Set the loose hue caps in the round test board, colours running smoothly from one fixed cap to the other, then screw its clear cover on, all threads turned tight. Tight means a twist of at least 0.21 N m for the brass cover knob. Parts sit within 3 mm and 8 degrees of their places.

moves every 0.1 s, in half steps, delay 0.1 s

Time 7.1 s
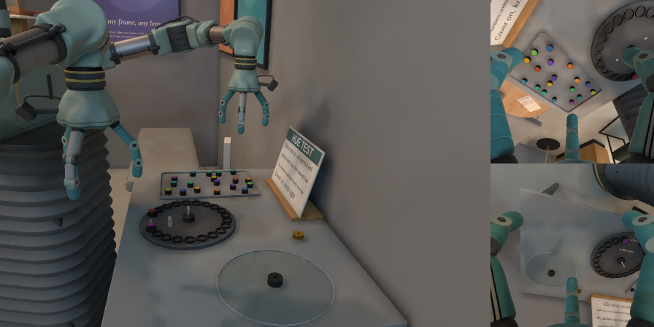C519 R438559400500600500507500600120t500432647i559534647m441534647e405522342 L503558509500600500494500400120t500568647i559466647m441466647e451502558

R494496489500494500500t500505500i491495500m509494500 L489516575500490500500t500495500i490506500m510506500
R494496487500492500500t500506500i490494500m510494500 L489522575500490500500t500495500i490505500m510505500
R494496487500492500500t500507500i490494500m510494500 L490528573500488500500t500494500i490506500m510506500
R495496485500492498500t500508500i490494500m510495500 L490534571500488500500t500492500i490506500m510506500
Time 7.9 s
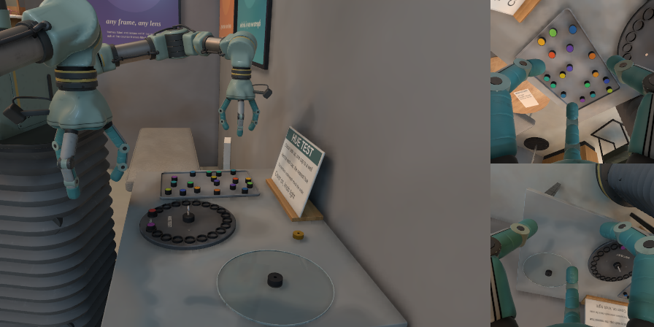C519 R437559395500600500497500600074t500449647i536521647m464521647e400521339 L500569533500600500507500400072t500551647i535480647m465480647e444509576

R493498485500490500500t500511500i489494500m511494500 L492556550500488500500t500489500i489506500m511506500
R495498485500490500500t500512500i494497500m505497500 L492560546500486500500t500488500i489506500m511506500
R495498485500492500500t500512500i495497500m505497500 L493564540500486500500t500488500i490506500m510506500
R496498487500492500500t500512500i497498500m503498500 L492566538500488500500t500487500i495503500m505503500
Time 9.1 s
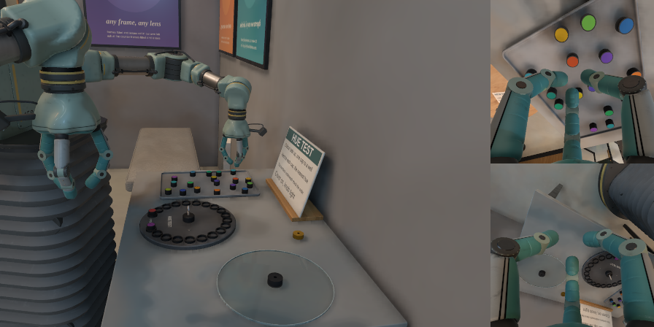C519 R435559387500600500482500598034t500473645i521512646m479512646e392520336 L498604548500600500528500404010t500517644i509495642m491495642e440529585

R497498494 L498532502500494500500
R497498496500496500500 L498520500500494498500
L498510500
hold
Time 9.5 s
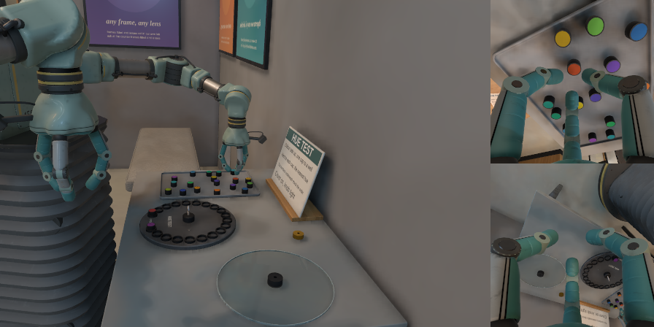C519 R435559386500600500480500598039t500472647i524514647m476514647e391520335 L498609549500600500531500405027t500522646i518489646m482489646e440531585

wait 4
R496496501 L496496501
L496494501
R496494501
hold
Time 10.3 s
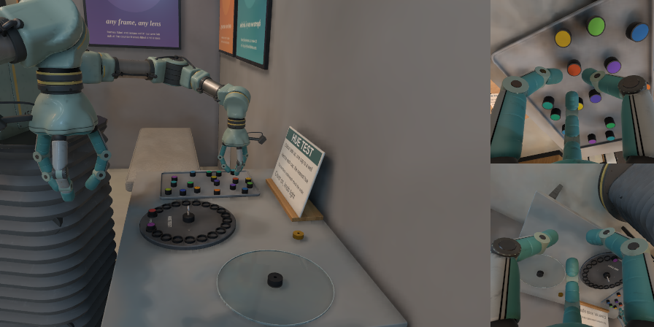C519 R435558386500600500480500598039t500472647i524514647m476514647e391520335 L498609549500600500531500405027t500522646i519489646m481489646e439531585

hold
hold
L501506496500488500500
L505514493500478500500
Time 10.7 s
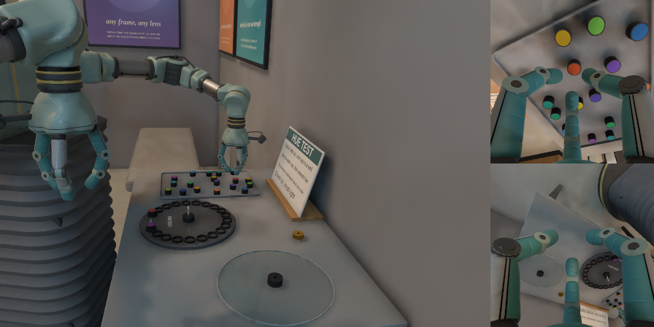C519 R435558386500600500480500598039t500472647i524514647m476514647e391520335 L498609549500600500533500406027t500522646i519489646m481489646e439532585

L505522493500468500500
L502526498500468500500
L500526500500476500500
L496524501
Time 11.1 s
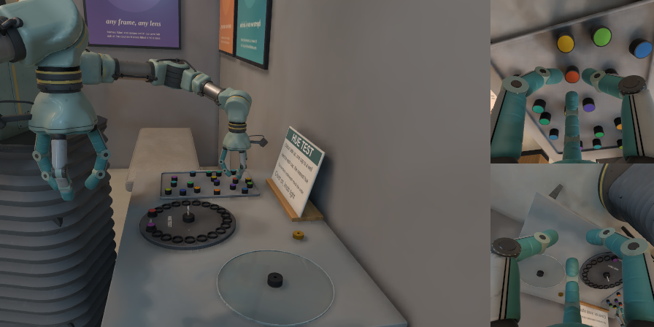C519 R435558386500600500480500598039t500472647i524514647m476514647e391520335 L499613548500600500549500413027t500522646i519489646m481489646e440535583

L498518500
L498512500t500497500i497502500m503502500
L498508500t500496500
L498504500t500496500
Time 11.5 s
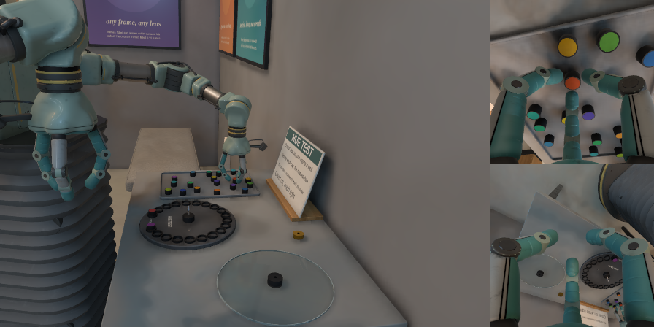C519 R435558386500600500480500598039t500472647i524514647m476514647e391520335 L499616548500600500550500414024t500520646i517490646m483490646e441536583

Lt500496500i497502500m503502500
L498496500t500496500i497502500m503502500
L498480498t500498499i497502499m503502499
L495464495t500495497i492505496m508505496
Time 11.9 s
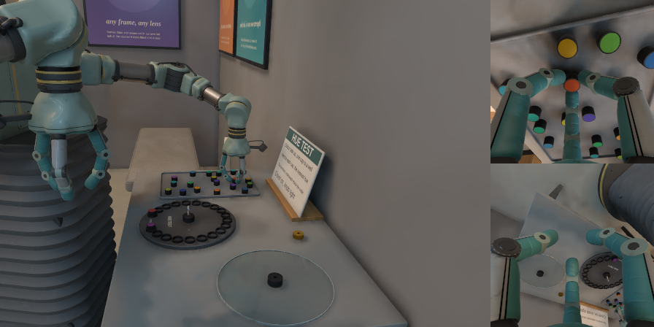C519 R435558386500600500480500598039t500472647i524514647m476514647e391520335 L499616548500600500550500413018t500517647i515491647m485491647e441536583

L480450479500498500500t500491495i488508493m513508493
L461446460500494500500i488507493m512507493
L440452433500492500500
L422466414500490500500
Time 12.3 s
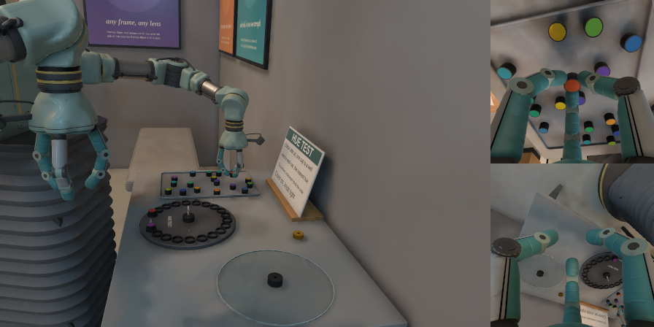C519 R435558386500600500480500598039t500472647i524514647m476514647e391520335 L494608542500600500552500415016t500516646i514492646m486492646e440532585

L414480401500488500500
L409492398500488502500
L409496396500486502500
L409498396500486502500
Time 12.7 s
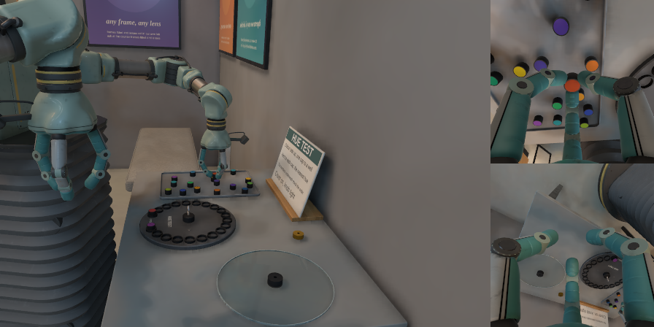C519 R435558386500600500480500598039t500472647i524514647m476514647e391520335 L479606525500600500558500419016t500516646i514492645m486492646e441532583

L409498396500486500500
L409498398500486500500
L409498398498486500500
L409498398498484500500
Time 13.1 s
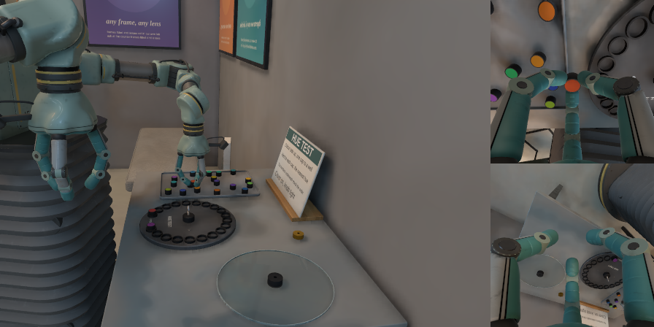C519 R435558386500600500480500598039t500472647i524514647m476514647e391520335 L464606507500600500565500424016t500516646i514492645m486492646e447535574

L412500402498486500500
L420502410500488502500
L432508424500490502500
L447514440500492500500
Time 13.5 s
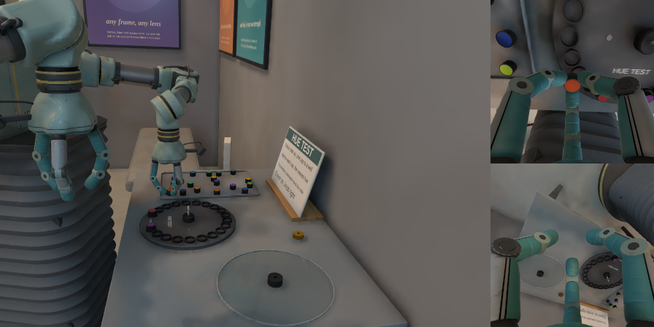C519 R435558386500600500480500598039t500472647i524514647m476514647e391520335 L450606491500600500570500429016t500516646i514492645m486492646e453540560

L463520462498494500500
L478518479
L489512494
hold
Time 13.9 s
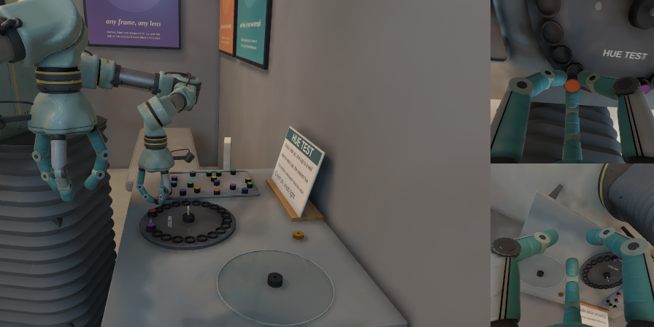C519 R435558386500600500480500598039t500472647i524514647m476514647e391520335 L445610485500600500572500431016t500516646i514492645m486492646e454544555

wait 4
L500498502
hold
hold
hold
L502508500
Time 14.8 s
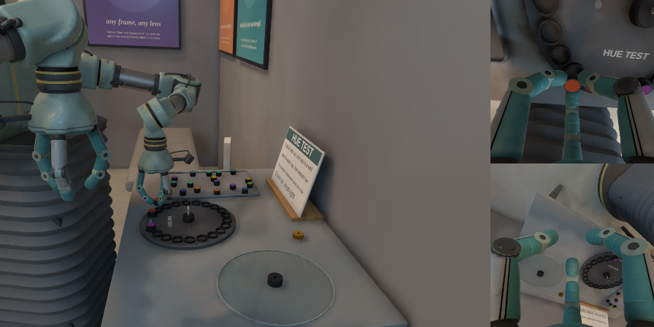C519 R435558386500600500480500598039t500472647i524514647m476514647e391520335 L445610485500600500572500431016t500516646i514492645m486492646e454544555

L504516497
L502522498
L500518498
hold
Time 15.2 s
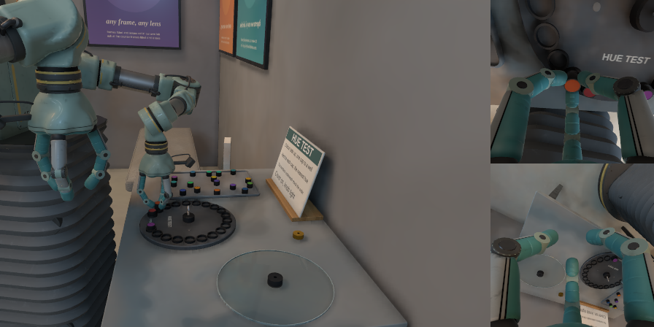C519 R435558386500600500480500598039t500472647i524514647m476514647e391520335 L446613485500600500572500431016t500516646i514492645m486492646e453546554

hold
L498500502i489505494m510507494
hold
hold
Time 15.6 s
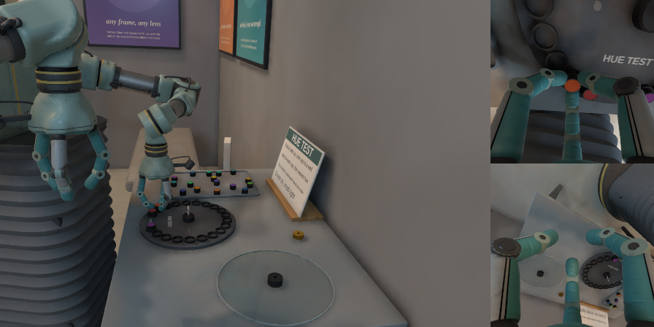C519 R435558386500600500480500598039t500472647i524514647m476514647e391520335 L446614485500600500572500431016t500516646i514492645m486492646e453546554

hold
Lt500496498i495503497m506504497
L498500502t500501500i500501500m501500500
Lt500502500i501499500m499499500
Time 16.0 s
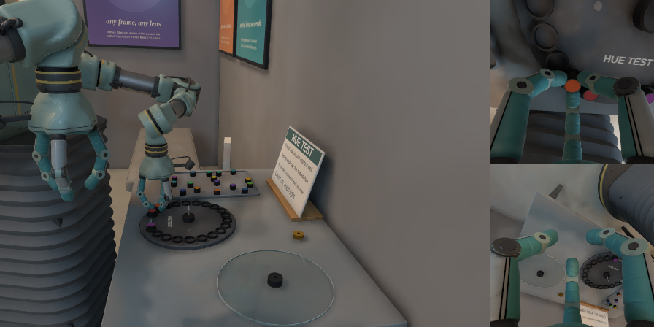C519 R435558386500600500480500598039t500472647i524514647m476514647e391520335 L446614485500600500572500431017t500517646i514492645m486492646e453546554

L498496502t500502500i502498500m498499500
L500484502t500502500m498499500
L503470506
L520462521500494500500i502499500m499499500
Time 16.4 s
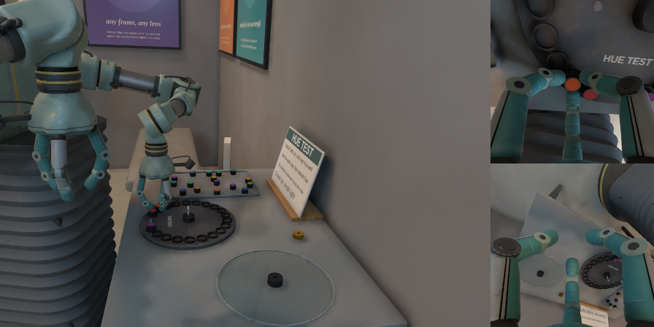C519 R435558386500600500480500598039t500472647i524514647m476514647e391520335 L446612485500600500572500431022t500520646i516490645m483491646e454545554

L537462540500484500500t500501500i502499501m498499500
L562472562500474500500t500502500i502499501m498498500
L576482576500468500500i502499501
L584492585500462500500t500501501
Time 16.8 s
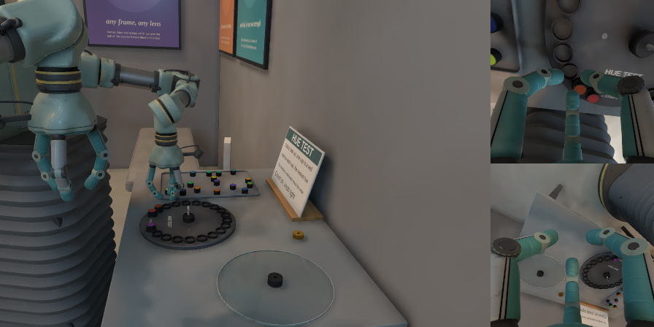C519 R435558386500600500480500598039t500472647i524514647m476514647e391520335 L455608493500600500580500440026t500521646i518489646m482490646e451541563

L586496585500458500500
L586498587500454500500
L586498585500454500500
L583500581500454498500
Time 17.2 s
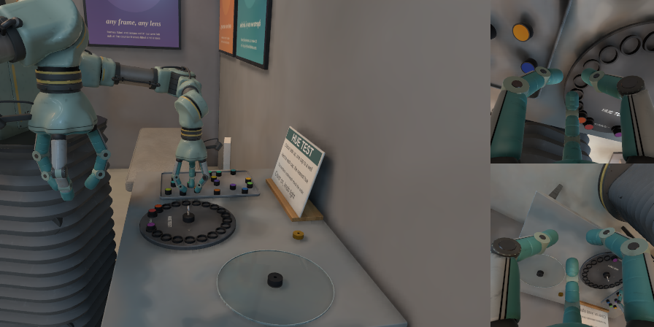C519 R435558386500600500480500598039t500472647i524514647m476514647e391520335 L470607508499600500593501463027t500522647i518489646m481489646e446540574

L576502574502454498500
L562508564502456498500
L549514550502460500500
L532516535500468500500
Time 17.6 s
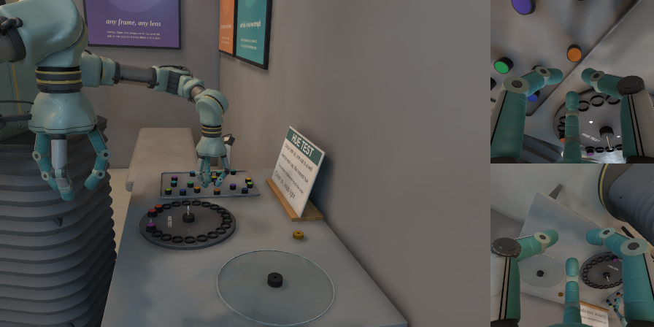C519 R435558386500600500480500598039t500472647i524514647m476514647e391520335 L482609519500600500599500488027t500521647i518489646m481489646e444540578

L518516519500474500500
L508510509500484498500
hold
hold
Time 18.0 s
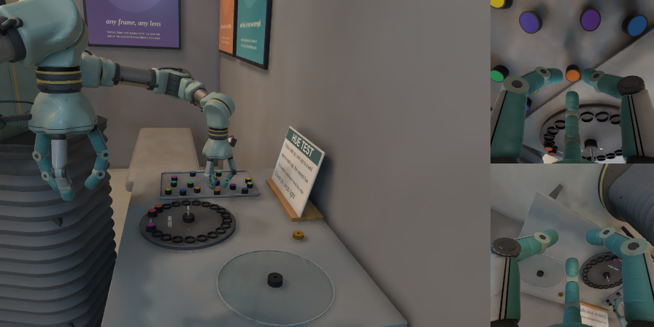C519 R435558386500600500480500598039t500472647i524514647m476514647e391520335 L485611522500600500600500500027t500521647i518489646m481489646e443542578

hold
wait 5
L498508498
L498520498
L498526500
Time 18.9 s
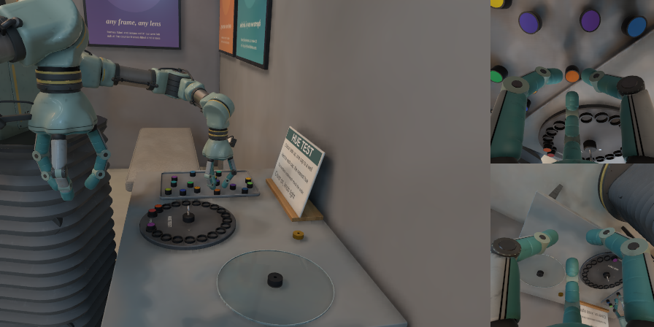C519 R435558386500600500480500598039t500472647i524514647m476514647e391520335 L485612521500600500600500500027t500521647i518489646m481489646e443543578

L498522500t500495499i497502500m503502500
L498514502i496503500
L498508500t500495500
Lt500496500i496503500m504502500
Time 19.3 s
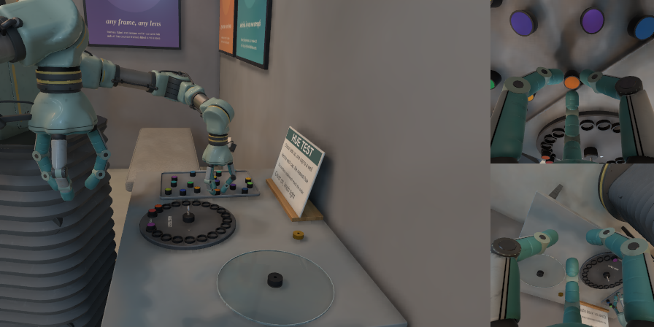C519 R435558386500600500480500598039t500472647i524514647m476514647e391520335 L485616521500600500600500500021t500517646i516491647m483490646e443545577

L498498502
L498488502t500499499i499501499m500501500
L496474501500498500500t500496497i493504496m505503497
R498498502 L484458491500488500500t500491496i488507493m510506494
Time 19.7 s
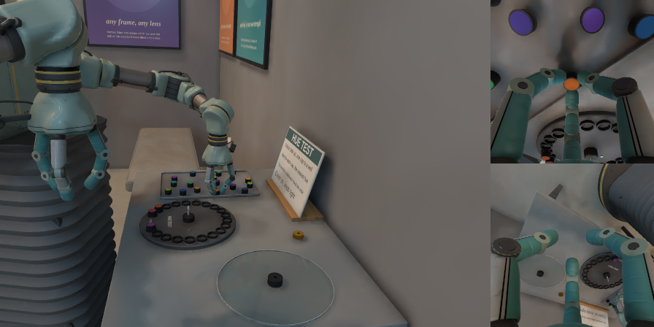C519 R435558386500600500480500598039t500472647i524514647m476514647e391520335 L485615521500600500600500500019t500516647i515491647m484491647e443544577

L469448475500476500500t500489495i486508492m513507493
L448452456500466500500i487507493
L433462441500460500500
L421478430500456500500t500491496
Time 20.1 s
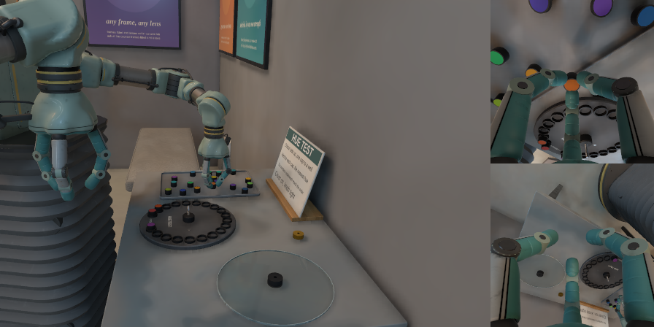C519 R435558386500600500480500598039t500472647i524514647m476514647e391520335 L479608516500600500599500514016t500515646i514492646m485491646e444542577

L416488427500452502500
L416494427500450502500
L416498427500450500500
L421500430500452500500
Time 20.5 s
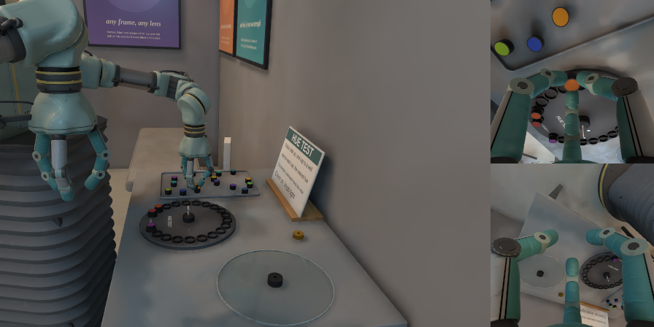C519 R435558386500600500480500598039t500472647i524514647m476514647e391520335 L465606504500600500591500541016t500515646i513492646m485491646e447546571

L426504436500454500500e514546449
L438510448500458500500
L450516460498464500500
L467518475498476502500
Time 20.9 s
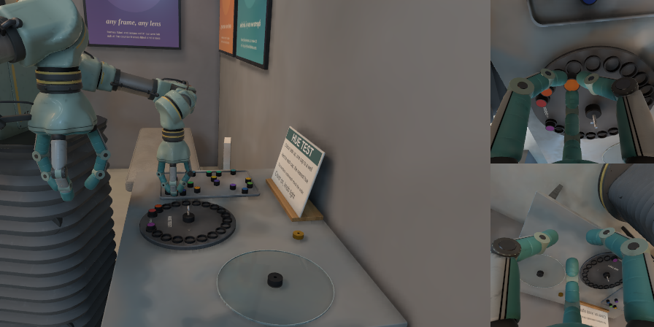C519 R435558386500600500480500598039t500472647i524514647m476514647e391520335 L453607493501600500577499564016t500515646i513492646m485491646e448553562

L482518487
L491510495
L496504499500498500500
hold
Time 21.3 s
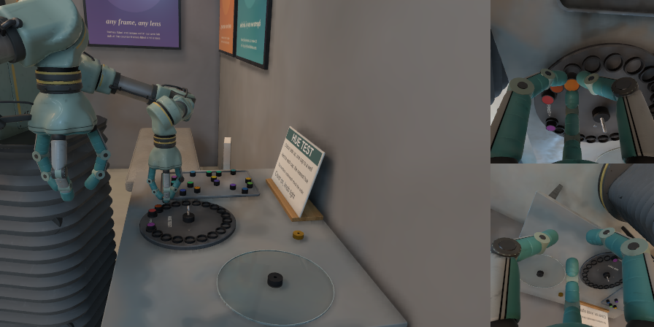C519 R435558386500600500480500598039t500472647i524514647m476514647e391520335 L450610491499600500572501570016t500515646i513492646m485491646e448556561

hold
hold
L500506502
L501516504
L501520504
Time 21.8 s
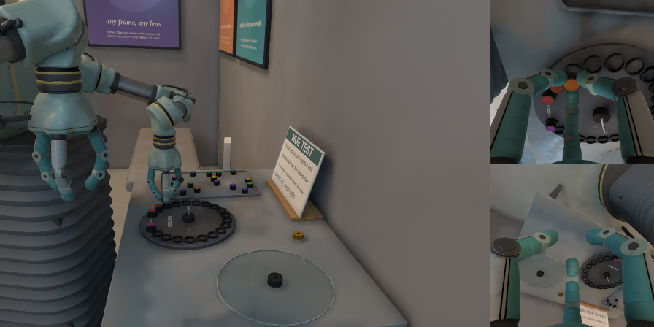C519 R435558386500600500480500598039t500472647i524514647m476514647e391520335 L450611490500600500572500570016t500515646i513492646m485491646e448557561

L499516504
L498510502
hold
hold
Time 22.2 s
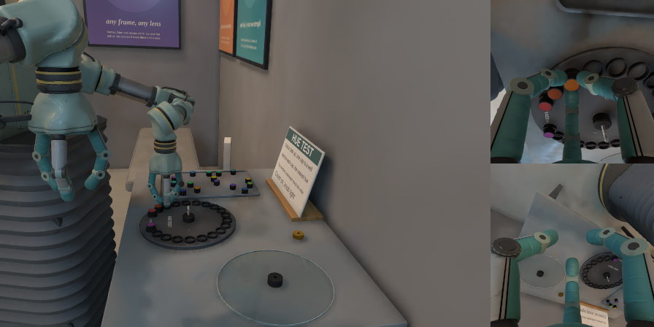C519 R435558386500600500480500598039t500472647i524514647m476514647e391520335 L450614491500600500571500570016t500515646i513492646m485491645e447558561

hold
Lt500493497i491506495m509506495
L498500500t500498499i497502499m503502499
Lt500501500i501500500m499500500
L498496502t500502500i502499500m498499500
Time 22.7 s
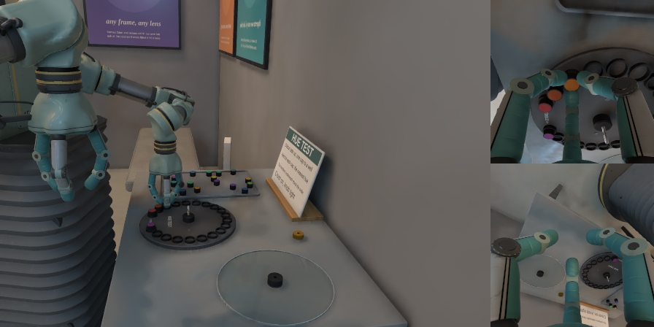C519 R435558386500600500480500598039t500472647i524514647m476514647e391520335 L450614491500600500571500570017t500515646i514492646m485491646e447559561

L501484504t500503500i503498500m497498500
L504468511t500503500
L516460534500502498500
L529464562t500503500i502499500
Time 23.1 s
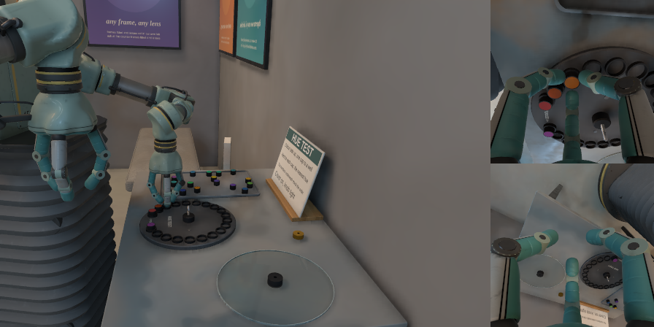C519 R435558386500600500480500598039t500472647i524514647m476514647e391520335 L451611492500600500572500570023t500519646i517490646m482489646e448556562

L547476593500504500500
L556486610500504500500
L559496616500506500500t500501500
L555500608500506500500
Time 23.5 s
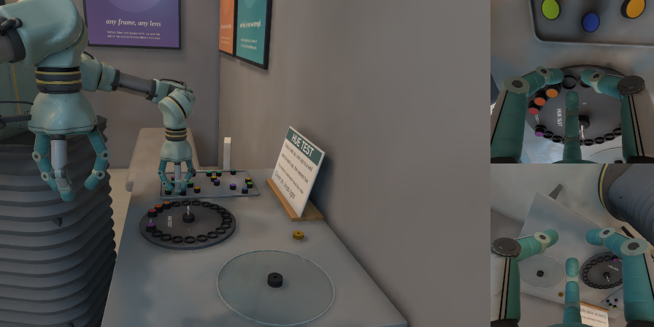C519 R435558386500600500480500598039t500472647i524514647m476514647e391520335 L459607507500600500573500568026t500521646i518489646m482489646e442550577

L547506593500506500500
L537512575500506500500
L525516550
L513518530500504498500
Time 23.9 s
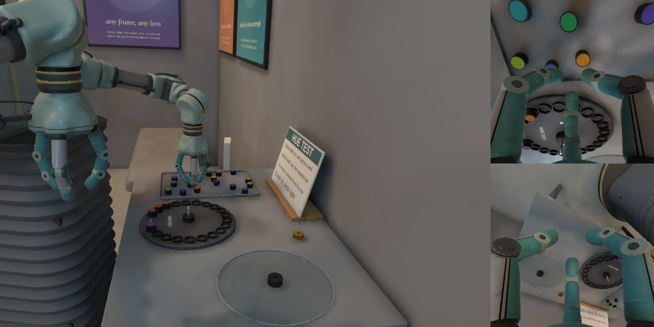C519 R435558386500600500480500598039t500472647i524514647m476514647e391520335 L467609522500600500576501566027t500521646i518489646m482489646e436548586

hold
L501506506m499500501
hold
hold
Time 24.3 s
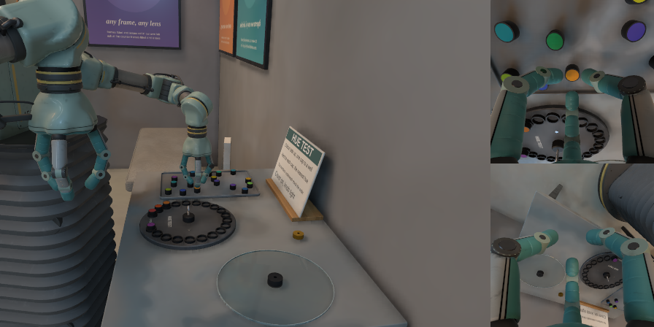C519 R435558386500600500480500598039t500472647i524514647m476514647e391520335 L468611524500600500576500564027t500521646i518489646m481489646e435549587

hold
L498510500
L498522500
L498526500
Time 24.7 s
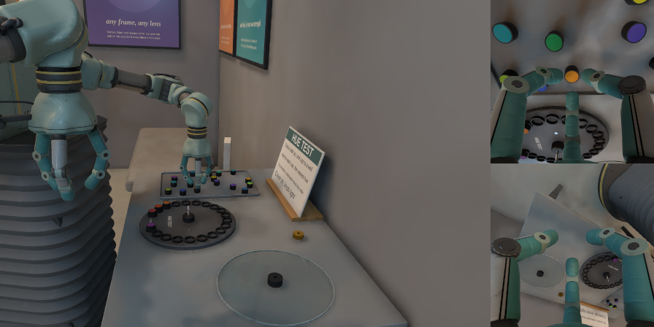C519 R435558386500600500480500598039t500472647i524514647m476514647e391520335 L468613525500600500576500565027t500521646i518489646m481489647e434550586

L498522502t500497501i497502501m504502500
L498514502t500496501i496502501m505503500
Li496502500
L498502500t500499499i498501499m502501499
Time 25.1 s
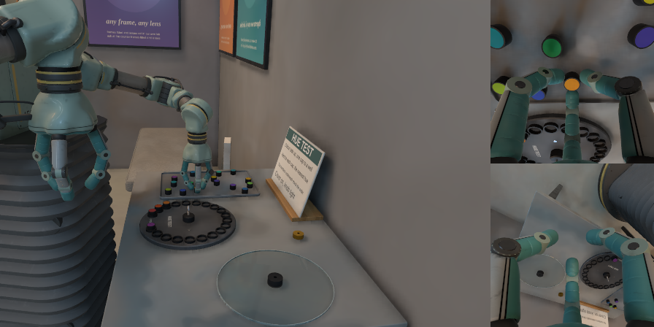C519 R435558386500600500480500598039t500472647i524514647m476514647e391520335 L468616525500600500576500565020t500518647i516491647m484491647e434551586

L498496500t500495498i493504497m506504497
L498482498t500491496i489507494m511506494
L497466496t500488495i485508492m514508492
L490452477
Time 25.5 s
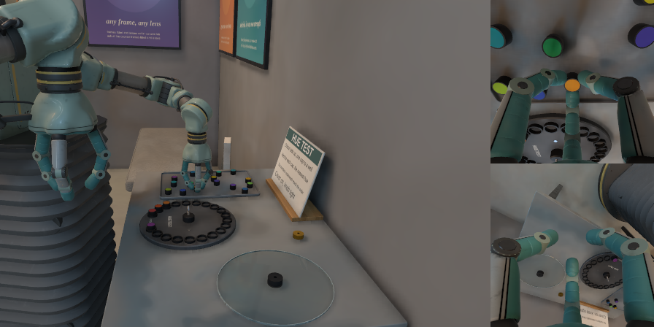C519 R435558386500600500480500598039t500472647i524514647m476514647e391520335 L468614524501600500576500564016t500516646i514492646m486492646e434550586

L480448457
L469452424i487508493m513507493
L459466404
L456482396
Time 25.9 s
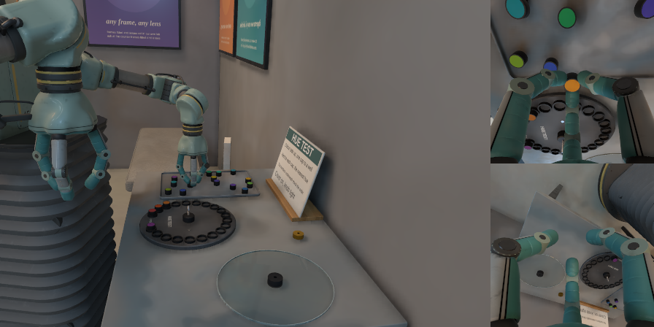C519 R435558386500600500480500598039t500472647i524514647m476514647e391520335 L464607514501600500576500565016t500516646i513492646m486492646e440548580

L456496400
L463506415500500502500
L470514434
L478518457
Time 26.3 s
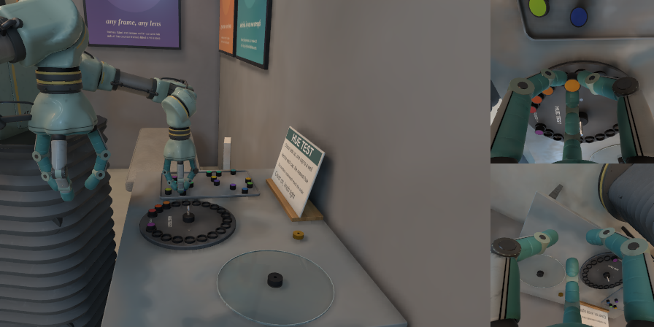C519 R435558386500600500480500598039t500472647i524514647m476514647e391520335 L458607498500600500576500565016t500516646i513492646m486492646e447551568

L488518476
L494512491
hold
hold
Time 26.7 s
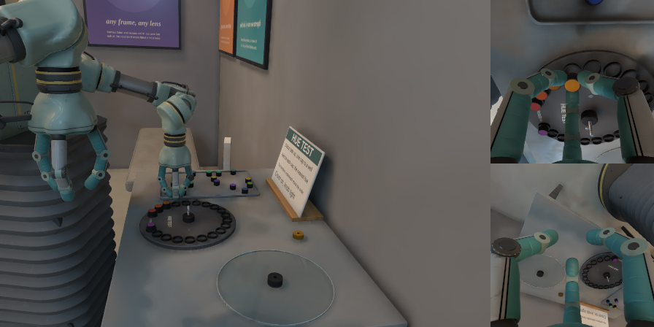C519 R435558386500600500480500598039t500472647i524514647m476514647e391520335 L456610495500600500576500565016t500516646i513492646m486492646e447554565

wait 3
L498498502
hold
hold
L498508502
L499516504
L499520504
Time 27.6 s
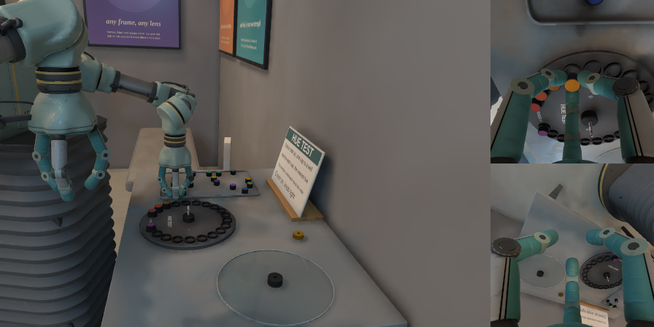C519 R435558386500600500480500598039t500472647i524514647m476514647e391520335 L456611495500600500576500564016t500516646i513492646m486492646e447555565

L498518502
hold
L498504500
hold
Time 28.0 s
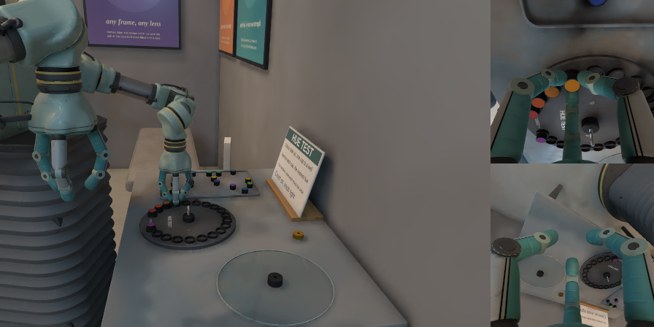C519 R435558386500600500480500598039t500472647i524514647m476514647e391520335 L456614495500600500576500564016t500516646i513492646m486492646e446556565

hold
L498500502t500495498i493504497m507504497
Lt500499500i499500500m501500500
L498502502t500502500i501499500m499499500
L498498502t500503500i502499500m498499500
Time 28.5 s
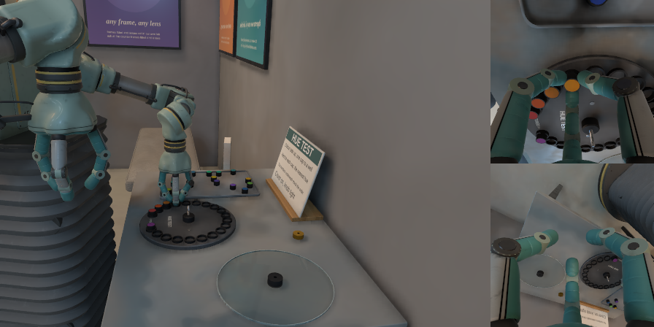C519 R435558386500600500480500598039t500472647i524514647m476514647e391520335 L456614495500600500576500564017t500516646i514491647m485491646e446556565

L501486504t500504500i503499499m497499499
L503472508
L520462523500496500500t500503500
L540462542500492500500i502499500m499499500
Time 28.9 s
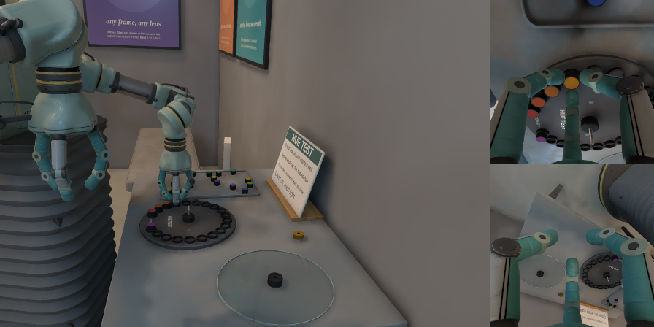C519 R435558386500600500480500598039t500472647i524514647m476514647e391520335 L457612496500600500576500564023t500520646i517490646m483490646e447554566

L560472565500486500500m499499501
L574482578500484498500t500501501m499499501
L582492587500480500500
L586496589500478500500
